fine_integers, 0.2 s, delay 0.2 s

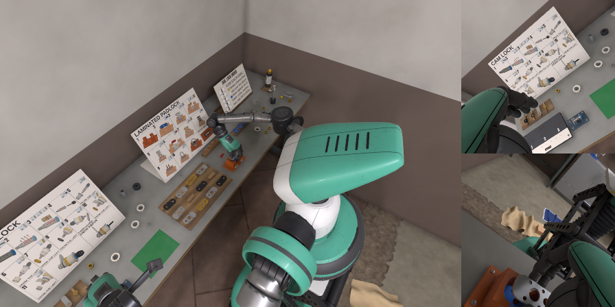R 494 -260 66, -5 0 -100, -100 2 5, 27, tips 15 25 124, 23 67 126, 6 67 125, -10 42 56, -22 42 51. L 328 498 381, 0 0 -100, -100 0 0, 96, tips 15 12 123, 21 -106 124, 4 -106 125, -13 -107 122, -28 -104 102. Base. Camera 12 466 1127, 36 -52 -77, -82 -57 0
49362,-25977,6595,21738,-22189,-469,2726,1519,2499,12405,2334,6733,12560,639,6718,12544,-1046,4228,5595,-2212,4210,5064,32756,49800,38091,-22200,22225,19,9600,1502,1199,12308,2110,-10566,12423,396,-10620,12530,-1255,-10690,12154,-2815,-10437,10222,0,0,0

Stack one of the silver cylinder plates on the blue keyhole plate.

49311,-26174,6123,21949,-21912,-305,1264,1605,3833,12070,2256,6083,12410,608,5999,12316,-1068,4250,5582,-2158,4169,5089,32774,49803,38118,-22200,22223,19,9600,1502,1199,12308,2110,-10566,12423,396,-10620,12530,-1255,-10690,12154,-2815,-10437,10222,2,9,1
